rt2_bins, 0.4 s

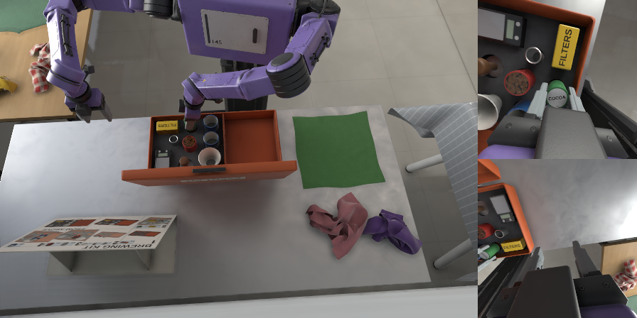R 410 -402 213, 0 0 -100, 26 -97 0, 59. L 300 -146 82, 7 -25 -97, -97 -26 0, 39. Base. Camera 858 156 1111, -39 -8 -92, -19 98 -1

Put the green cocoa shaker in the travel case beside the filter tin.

0 128 128 128 128 128 128 94 128 128 123 128 128 128 162 128 128 128
